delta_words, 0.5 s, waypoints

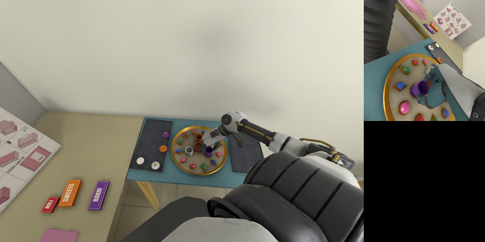R 136 715 405, 0 100 0, -98 0 -18, 22, tips 15 21 124, 15 71 125, 6 45 63, -10 43 56, -22 41 51. Base. Head -36 50. Camera 1547, 0 77 64, 100 0 0

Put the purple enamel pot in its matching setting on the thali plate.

R left 1 down 7 away 1 tipaway 0 close 15t501515497i502486497m500499500r500500500l500500500 B500499500
